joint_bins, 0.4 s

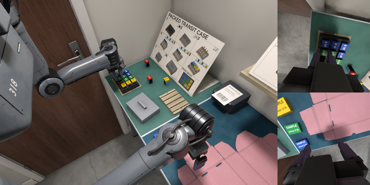R joints -2 -1 -10 103 -5 -102 15, 414 -168 134, 0 0 -100, 0 -100 0, 94. L joints -6 -1 16 97 64 -90 17, 318 400 59, 0 0 -100, 99 11 0, 27. Torso joints 595. Base. Camera 239 -351 739, 15 64 -75, 92 -37 -13

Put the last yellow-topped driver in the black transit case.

128 128 128 128 128 128 128 255 128 131 123 128 130 125 131 92 128 128 128 128
